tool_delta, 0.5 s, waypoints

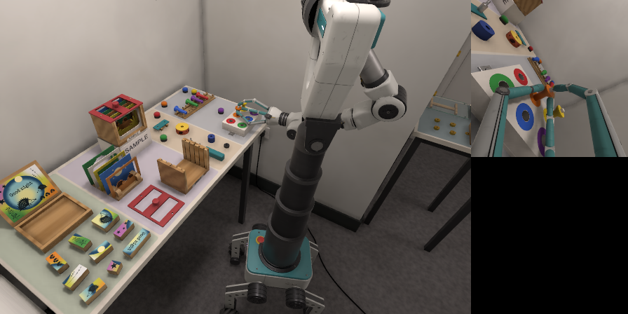R 51 716 1117, -88 8 47, 38 -49 79, 24, tips 0 -20 199, 14 9 199, -16 10 199. Base. Camera 1595, 3 68 74, 100 -4 0

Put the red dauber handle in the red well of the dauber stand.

R524516500513474501512t500496500i507504500m495502500 B500500500
